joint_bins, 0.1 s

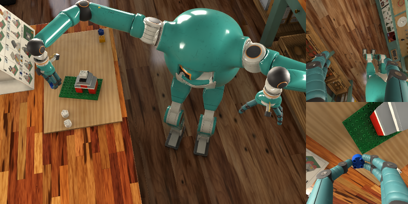R joints -38 97 68 80 103 -93 -82, 367 -635 896, 2 4 -100, 32 95 4, 22, tips 0 -19 144, 12 20 146, -12 21 146. L joints 105 95 -33 121 -58 115 -27, 371 296 1032, 1 0 -100, 0 -100 0, 126, tips 0 75 145, 12 -74 147, -12 -74 147. Torso joints 349. Base. Camera 1152 112 2158, -53 -17 -83, -29 96 -1

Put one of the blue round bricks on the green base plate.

126 122 133 140 128 126 111 15 128 128 128 128 128 128 128 128 128 128 128 128 128 128 128 128 255 128 128 128 128 128 128 128 128 128 128 128 128 128
